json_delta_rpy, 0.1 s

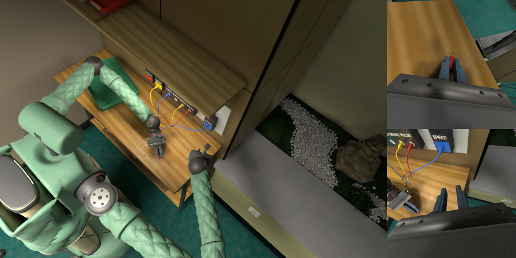R 606 -340 227, 65 33 -68, 45 -89 0, 22. L 494 -123 15, -38 -66 -64, -87 50 0, 11. Base. Camera 21 -647 1501, 44 29 -85, 68 -73 10

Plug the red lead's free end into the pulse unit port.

{"left": {"position": {"x": -0.2, "y": 0.2, "z": 7.9}, "rotation": {"roll": 0.1, "pitch": -0.3, "yaw": 0.4}, "grip": 0.00}}
